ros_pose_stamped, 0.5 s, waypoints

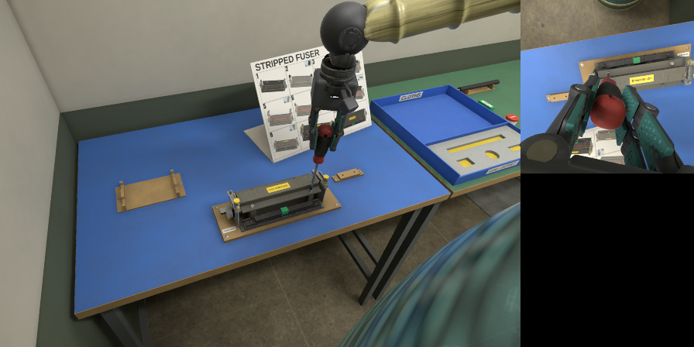R 522 -374 239, 0 0 -100, 69 73 0, 31. Base. Camera 174 101 671, 55 -47 -69, -63 -78 3
pose: {position: {x: 0.5225, y: -0.3743, z: 0.2395}, orientation: {x: 0.371, y: 0.929, z: 0.001, w: 0.002}}
gripper: {position: 0.0310}
base: {forward: 0.0000, left: 0.0000, turn_left: 0.000}

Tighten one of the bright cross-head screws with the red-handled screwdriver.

pose: {position: {x: 0.5228, y: -0.3723, z: 0.2371}, orientation: {x: 0.743, y: 0.670, z: 0.000, w: 0.000}}
gripper: {position: 0.0217}
base: {forward: 0.0000, left: 0.0001, turn_left: 0.000}
